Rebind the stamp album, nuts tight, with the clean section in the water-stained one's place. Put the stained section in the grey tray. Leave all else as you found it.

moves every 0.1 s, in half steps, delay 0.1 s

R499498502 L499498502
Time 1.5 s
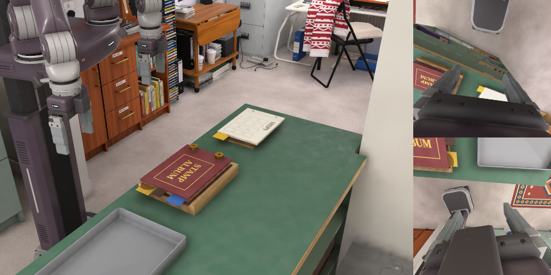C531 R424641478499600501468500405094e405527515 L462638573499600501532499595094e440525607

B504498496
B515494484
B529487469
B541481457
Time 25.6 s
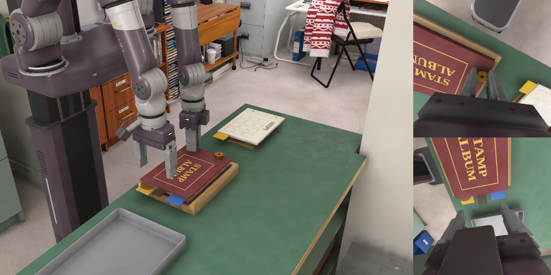C531 R471662478500600500583500445081e445543497 L494677532500600500522500598024e482554551

L498498501498382501500
L498498501498382501500
L498498501498382501500
L498498501498382501500
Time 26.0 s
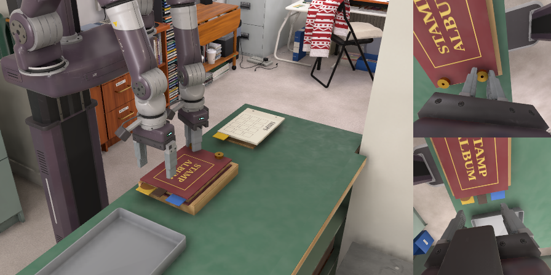C531 R471662478500600500583500445081e445543497 L494677532500600500438500579024e482554551

L498498501500382500500
L499498502500382500500
L501498502498390501500
L501488502498430501500
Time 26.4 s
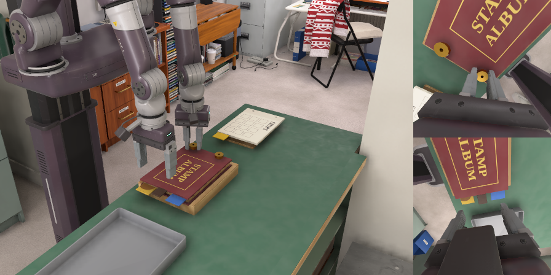C531 R471662478500600500583500445081e445543497 L494677532500600501401500513024e482554551

L498480501500474500500
hold
hold
L499498502
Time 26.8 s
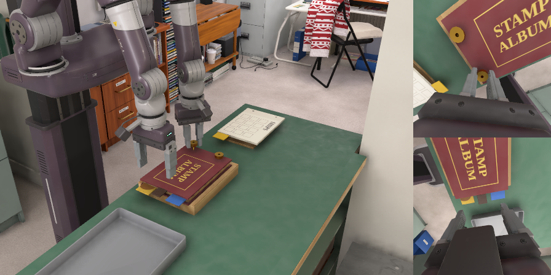C531 R471662478500600500583500445081e445543497 L494675531500600500404500471024e481552552

hold
L501496504500504500500
L508486506500526500500
L517478509500554500500
L532482515500582500500
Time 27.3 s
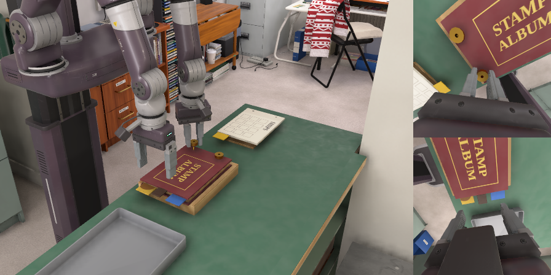C531 R471662478500600500583500445081e445543497 L494674532500600500402500479024e482551553

L546494522502598499500
L558498524501606498500
L561500528499610498500
L558500526499610498500
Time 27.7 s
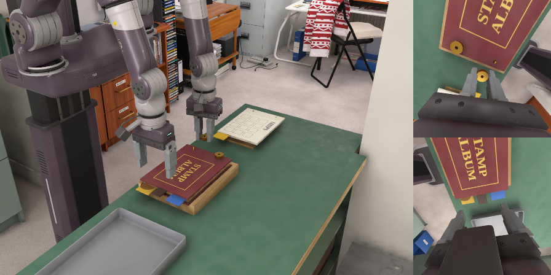C531 R471662478500600500583500445081e445543497 L504672536500600500411500546024e487550557

L553504524501610498500
L542516521501610498500
L530532516502610499500
L517546507500610500500
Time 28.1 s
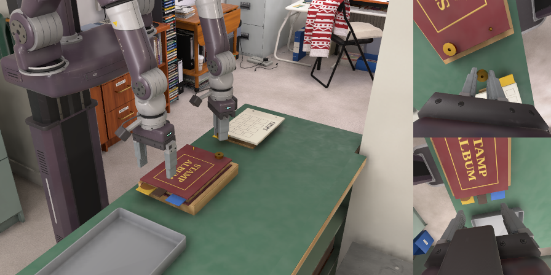C531 R471662478500600500583500445081e445543497 L514673540500600500463500593024e495553561

L507556504499608498500
L501558502499600498500
L499550502499584498500
L496538501499556498500
